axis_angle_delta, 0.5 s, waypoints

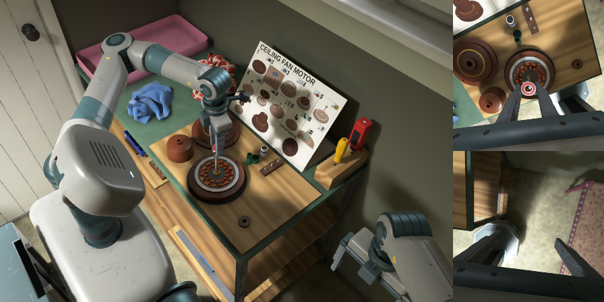R 447 -336 245, 0 0 -100, 0 -100 0, 128. L 482 235 178, 1 0 -100, -27 -96 -1, 34. Base. Camera 28 -390 1075, 40 51 -76, 79 -62 0

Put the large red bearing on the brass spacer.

right position: 0.0 0.0 0.0; rotation: -0.47 -0.88 -0.06 0.1
left position: -0.7 -0.2 -4.4; rotation: -0.22 0.80 0.56 0.6; gripper: 2.5
base: 0.0 0.0 0.0
